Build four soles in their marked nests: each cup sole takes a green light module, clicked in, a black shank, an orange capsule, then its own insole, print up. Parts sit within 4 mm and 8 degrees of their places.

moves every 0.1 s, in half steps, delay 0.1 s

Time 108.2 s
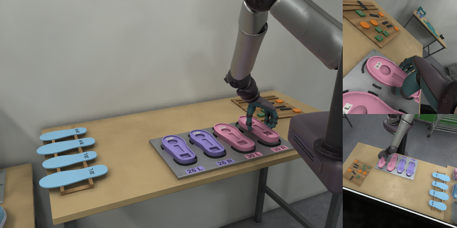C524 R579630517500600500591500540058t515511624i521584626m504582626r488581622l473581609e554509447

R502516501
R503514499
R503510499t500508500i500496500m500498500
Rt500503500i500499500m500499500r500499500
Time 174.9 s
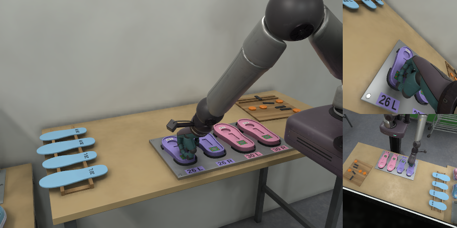C524 R510637472499600500460500592000t517541602i520553603m506543571r490540563l479539557e556518401

R504480497t500493505i498508506m500500502r500500502l500500502
R506468501t500486505i497514506m500500502r500500502
R513456514501502498500t500485503i497517504m500500502r500501502l500500501
R522452530500508500500t500492500i499508500
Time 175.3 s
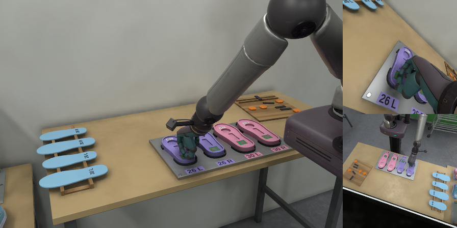C524 R510635471500600500460500592004t517533607i518561609m506543573r490540565l479539559e557516401

R542460561500520500500t500499499i500501499r500500501
R562474591500532500500i501497498
R577488613500540500500
R583494623500544500500
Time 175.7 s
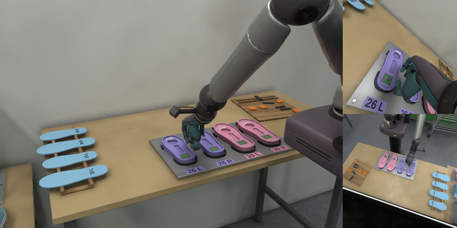C524 R516628479500600500468500595015t517526607i517568608m506543574r490540566l478539559e559511405

R586498627500546500500
R586498627500546500500
R587500625500546500500
R587498625502544501500
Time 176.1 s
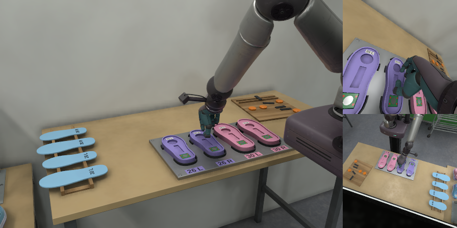C524 R529628499500600499492501600014t517527607i518567608m506543574r490540566l478539559e553510416

R587500625502544501500
R587498625500546500500e474512602
R588500623500546500500e478514607
R587498625501546498500e485518608
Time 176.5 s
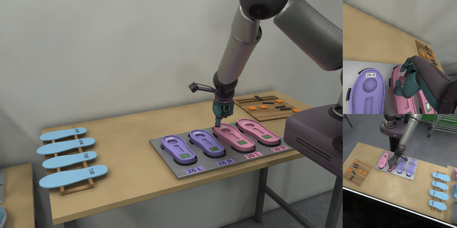C524 R543628519500600500517500599014t517527607i518567608m506543574r490540566l478539559e549512432

R588500623501546498500e487524607
R587498625501546498500e492528607
R587498625500544500500e495532609
R587498625502544501500e500538609
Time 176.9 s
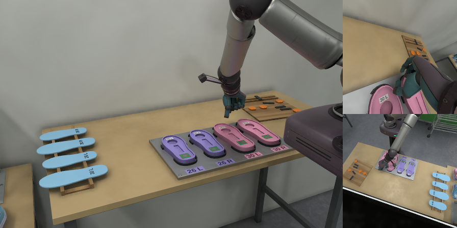C524 R556628539500600499542500591014t517527607i518567608m506543574r490540566l478539559e547514450

R588498623502544501500e506542610
R588498623502546501500
R588498623500546500500
R585498624500546500500
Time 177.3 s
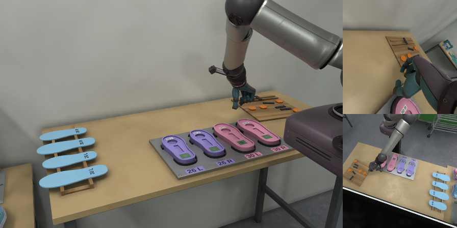C524 R570628559500600500563500578014t517527607i518567608m506543574r490540566l478539559e547520468

R585498624500544500500
R588498623500544500500
R588498623502546501500
R588500623500546500500
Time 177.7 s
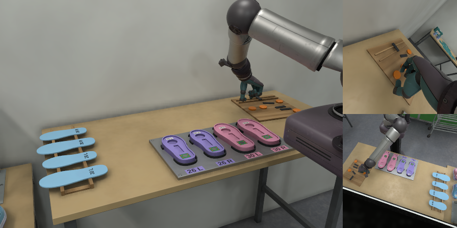C524 R584628580500600499580500559014t517527607i518567608m506543574r490540566l478539559e552529486

R586506622503544499500
R581514615500542500500
R564528587502536501500
R540538556500526500500
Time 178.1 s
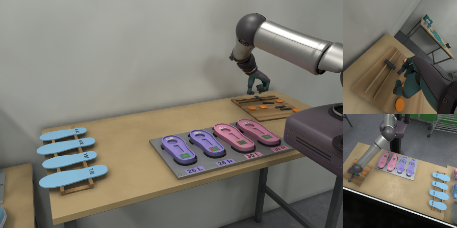C524 R597629599500600499593500537014t517527607i518567608m506543574r490540566l478539559e564542505

R520538527502516501500
R508528511
hold
hold
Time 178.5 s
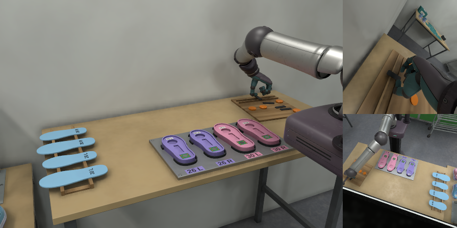C524 R603635607500600499597500526014t517527607i518567608m506543574r490540566l478539559e572552514

hold
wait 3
R501502498
R501506498
R501510498
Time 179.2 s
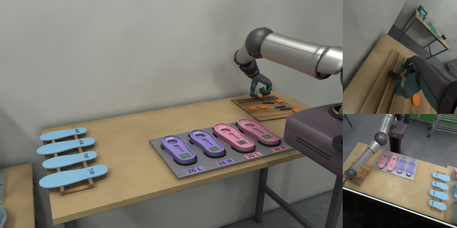C524 R603635607500600500597500525014t517527607i518567608m506543574r490540566l478539559e573553514

R501512498
R503510499
hold
hold
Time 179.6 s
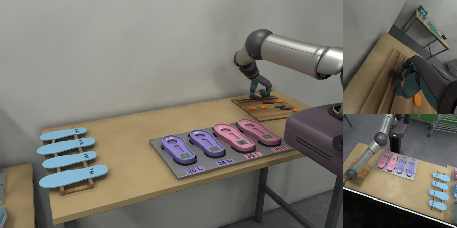C524 R602637607500600500597500526014t517527607i518567608m506543574r490540566l478539559e573554514

R501500498
Rt500503500i500495500
hold
Ri500495500
Rt500503499i501495500
